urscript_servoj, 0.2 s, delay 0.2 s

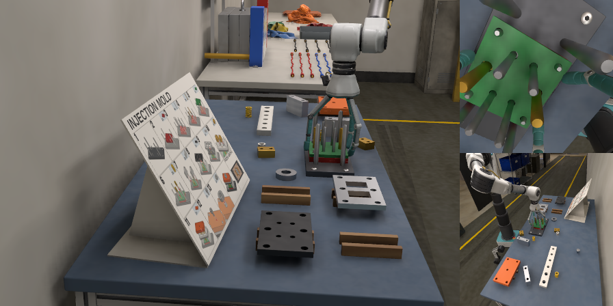R joints 81 67 -116 122 68 -63 -103, 424 -315 40, -2 2 -100, -96 27 2, 100, tips 0 -88 198, 32 23 199, -34 23 199. Torso joints 474. Base. Camera 987 1067 532, -18 -93 -33, -98 18 1
servoj([1.4219, 1.1679, -2.0289, 2.1337, 1.1950, -1.1065, -1.8044])
rq_move(110)
set_thumb([0.000, -0.088, 0.198])
set_index([0.032, 0.023, 0.199])
set_middle([-0.034, 0.023, 0.199])
set_torso([0.474])
set_base([0.000, 0.000, 0.0000])

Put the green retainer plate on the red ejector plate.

servoj([1.4218, 1.1677, -2.0290, 2.1339, 1.1939, -1.1067, -1.8031])
rq_move(61)
set_thumb([0.000, -0.098, 0.199])
set_index([0.057, 0.034, 0.199])
set_middle([-0.057, 0.033, 0.200])
set_base([0.000, 0.000, -0.0001])
